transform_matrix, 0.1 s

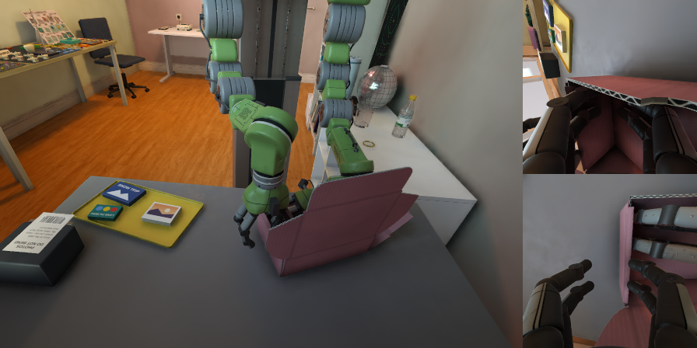R 590 -159 88, 0 0 -100, -13 99 0, 52, tips 18 -33 147, 18 34 147, -18 34 146, -18 -33 147. L 523 -107 30, 0 -77 -64, 2 64 -77, 23, tips 18 20 147, 18 -20 147, -18 -21 147, -18 19 147. Base. Camera 987 -276 541, -80 21 -57, 21 98 6
right matrix: -0.992 -0.129 0.002 0.590 -0.129 0.992 0.004 -0.159 -0.003 0.003 -1.000 0.088; gripper: 0.052; thumb: 0.018 -0.033 0.147; index: 0.018 0.034 0.147; middle: -0.018 0.034 0.146; ring: -0.018 -0.033 0.147
left matrix: -1.000 0.022 -0.003 0.523 0.016 0.638 -0.770 -0.107 -0.015 -0.770 -0.638 0.030; gripper: 0.023; thumb: 0.018 0.020 0.147; index: 0.018 -0.020 0.147; middle: -0.018 -0.021 0.147; ring: -0.018 0.019 0.147
base: 0.000 0.000 0.000

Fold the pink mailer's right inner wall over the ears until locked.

right matrix: -0.992 -0.128 0.000 0.591 -0.128 0.992 0.000 -0.160 0.000 0.000 -1.000 0.092; gripper: 0.045; thumb: 0.018 -0.027 0.147; index: 0.018 0.033 0.147; middle: -0.018 0.034 0.147; ring: -0.018 -0.028 0.147
left matrix: -1.000 0.006 -0.022 0.521 0.020 0.638 -0.770 -0.109 0.010 -0.770 -0.638 0.018; index: 0.018 -0.019 0.146; middle: -0.018 -0.043 0.150; ring: -0.018 0.054 0.148
